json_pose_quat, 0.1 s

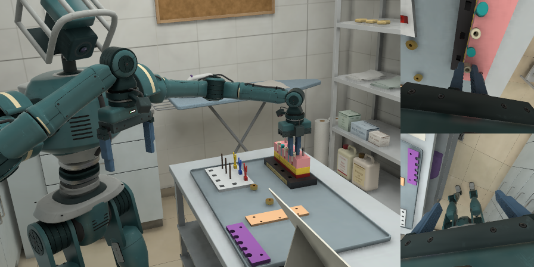R 396 -128 1229, 0 0 -100, 0 -100 0, 110. L 420 629 974, -1 1 -100, 61 79 0, 15. Base. Camera 1064 -689 1573, -60 73 -33, 78 62 -6
{"right": {"position": [0.396, -0.128, 1.229], "rotation": [0.000, -1.000, 0.000, 0.000], "gripper": 0.110}, "left": {"position": [0.420, 0.629, 0.974], "rotation": [0.007, -0.323, -0.946, -0.002], "gripper": 0.015}, "base": [0.000, 0.000, 0.000]}

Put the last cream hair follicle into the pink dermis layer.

{"left": {"position": [0.420, 0.629, 0.970], "gripper": 0.009}}
